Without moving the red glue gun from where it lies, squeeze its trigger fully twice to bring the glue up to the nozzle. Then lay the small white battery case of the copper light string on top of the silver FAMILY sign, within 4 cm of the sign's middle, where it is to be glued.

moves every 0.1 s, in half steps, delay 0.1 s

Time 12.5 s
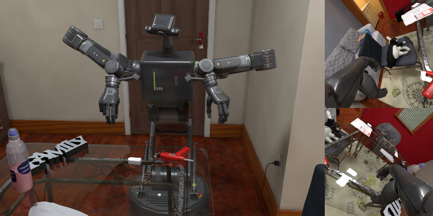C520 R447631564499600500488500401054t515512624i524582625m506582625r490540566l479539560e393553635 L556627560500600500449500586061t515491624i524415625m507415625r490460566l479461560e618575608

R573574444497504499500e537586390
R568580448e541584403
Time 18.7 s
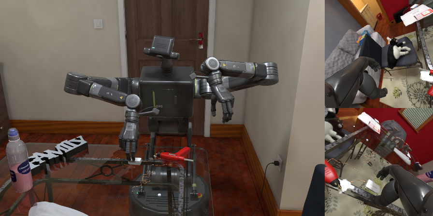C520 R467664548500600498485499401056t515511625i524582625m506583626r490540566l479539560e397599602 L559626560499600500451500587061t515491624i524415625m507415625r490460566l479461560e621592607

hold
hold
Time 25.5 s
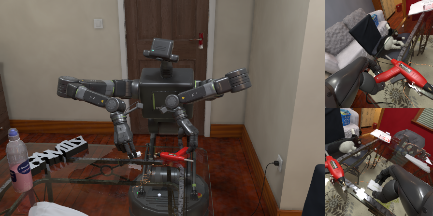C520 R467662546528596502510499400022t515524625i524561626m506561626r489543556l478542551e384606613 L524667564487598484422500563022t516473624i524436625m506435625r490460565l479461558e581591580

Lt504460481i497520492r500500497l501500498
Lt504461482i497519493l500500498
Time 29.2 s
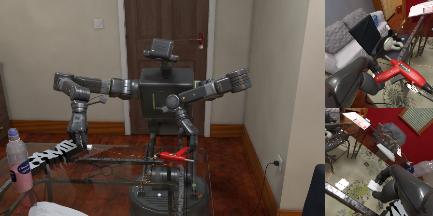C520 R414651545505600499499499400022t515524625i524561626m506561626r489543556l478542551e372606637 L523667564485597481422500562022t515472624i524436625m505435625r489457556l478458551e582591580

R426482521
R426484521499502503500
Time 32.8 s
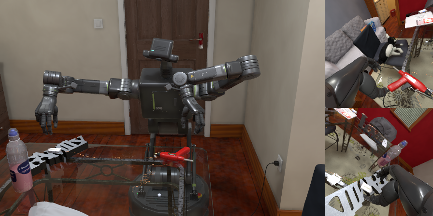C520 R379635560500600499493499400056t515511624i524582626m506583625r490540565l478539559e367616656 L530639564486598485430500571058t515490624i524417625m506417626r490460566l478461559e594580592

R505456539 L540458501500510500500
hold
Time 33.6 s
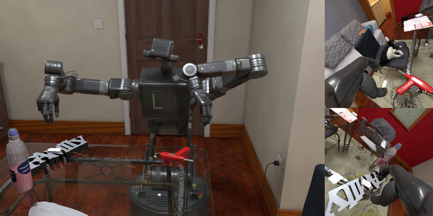C520 R379628567500600499493499400056t515511624i524582626m506583625r490540566l478539559e367616659 L536632564485598487434500575058t515490624i524417625m506417626r490460566l479461560e605580599

hold
hold
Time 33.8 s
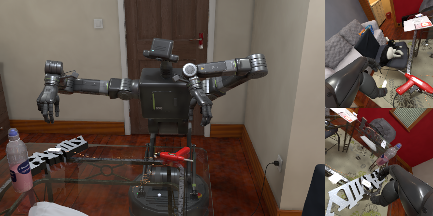C520 R379627567500600499493499400056t515511624i524582626m506583625r490540566l478539559e367616659 L536632564485598487434500575058t515490624i524417625m506417626r490460566l479461560e605580599

hold
hold
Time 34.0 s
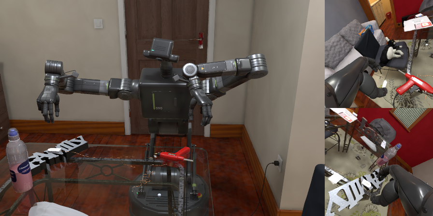C520 R379627567500600499493499400056t515511624i524582626m506583625r490540566l478539559e367616659 L536632564485598486434500575058t515490624i524417625m506417626r490460566l479461560e605580599

hold
hold
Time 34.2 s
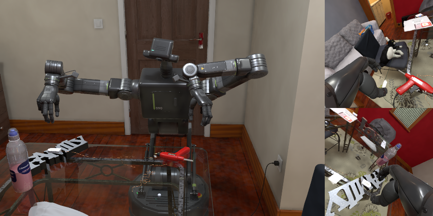C520 R379627567500600499493499400056t515511624i524582626m506583625r490540566l478539559e367616659 L536632564485598486434500575058t515490624i524417625m506417626r490460566l479461560e605580599

hold
hold
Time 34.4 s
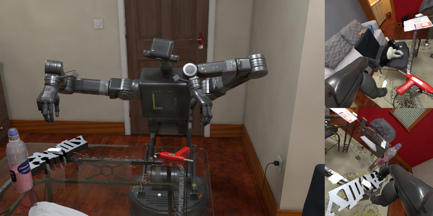C520 R379627567500600499493499400056t515511624i524582626m506583625r490540566l478539559e367616659 L536632564485598486434500575058t515490624i524417625m506417626r490460566l479461560e605580599

hold
hold
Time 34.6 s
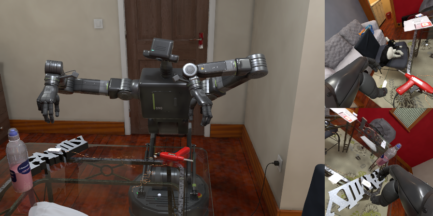C520 R379627567500600499493499400056t515511624i524582626m506583625r490540566l478539559e367616659 L536632564485598486434500575058t515490624i524417625m506417626r490460566l479461560e605580599

done
